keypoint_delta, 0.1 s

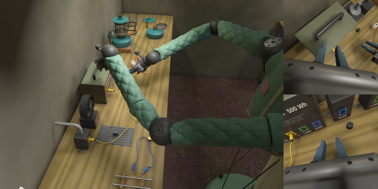R -78 943 1339, -71 67 20, 27 0 96, 26. L -226 794 1163, -28 81 52, 88 0 48, 26. Base. Camera 1037, 0 65 76, 100 0 0

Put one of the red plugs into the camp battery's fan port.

R524499543498496514504496512 L500500500 B500500500
